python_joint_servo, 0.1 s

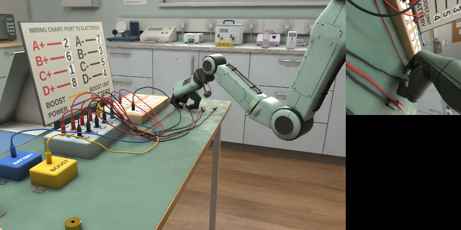R joints 28 10 111 -3 -73 -43, 579 -296 724, 3 -53 -85, 100 6 0, 9, tips 22 37 129, 24 76 131, 8 52 89, -13 48 80. Torso joints 463. Base. Camera 235 881 1084, 31 -90 -30, -94 -33 1
arm.servo_j([0.491, 0.169, 1.933, -0.045, -1.277, -0.751])
arm.gripper.move(0.009)
arm.move_thumb(0.022, 0.037, 0.129)
arm.move_index(0.024, 0.076, 0.131)
arm.move_middle(0.008, 0.052, 0.089)
arm.move_ring(-0.013, 0.048, 0.080)
torso.move(0.463)
base.move(0.000, 0.000, 0.000)

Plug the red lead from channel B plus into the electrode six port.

arm.servo_j([0.490, 0.172, 1.942, -0.046, -1.288, -0.751])
arm.move_thumb(0.022, 0.036, 0.129)
arm.move_index(0.023, 0.076, 0.131)
